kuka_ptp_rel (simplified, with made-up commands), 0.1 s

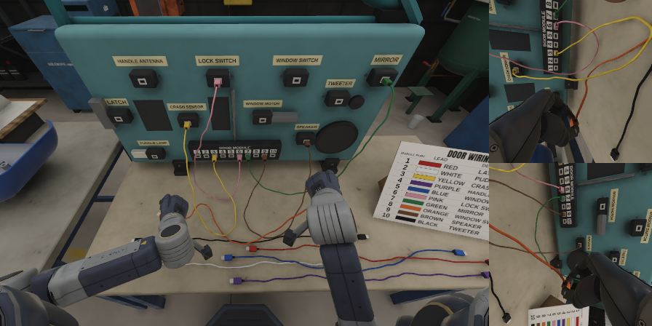R joints 37 3 -58 133 -34 -90 -27, 411 -236 239, 23 -67 -70, 95 33 0, 4, tips 17 34 124, 17 60 126, 6 45 62, -10 43 56, -22 42 51. L joints 66 48 -124 121 -18 -95 35, 404 246 136, 19 69 -70, -97 26 0, 4, tips 16 -33 124, 16 -59 126, 6 -45 63, -11 -42 56, -22 -42 51. Torso joints 591. Base. Head 0 48. Camera 111 1 710, 67 0 -74, 0 -100 0

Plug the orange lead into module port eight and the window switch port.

R: PTP_REL {A1 -1.68, A2 4.88, A3 1.23, A4 1.58, A5 4.49, A6 -3.98, A7 -0.45}
R: GRIP(0.0)
R: SET_thumb({thumb_x -1.3, thumb_y -0.9, thumb_z 0.0})
L: PTP_REL {A1 -4.20, A2 -1.43, A3 1.78, A4 0.08, A5 -0.54, A6 -1.05, A7 -1.91}
L: GRIP(0.0)
